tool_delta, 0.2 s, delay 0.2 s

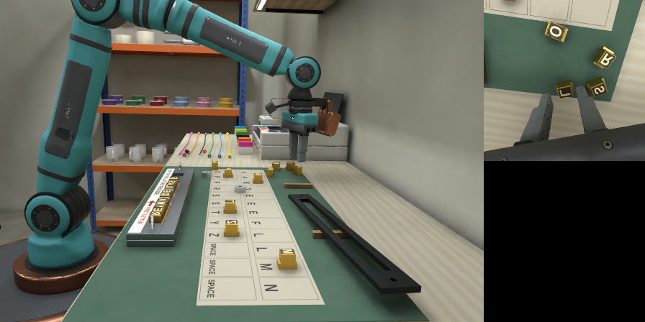R 159 199 956, 0 100 0, -40 0 92, 32. Camera 263, 1 22 98, 100 -3 0

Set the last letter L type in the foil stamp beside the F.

R501500529
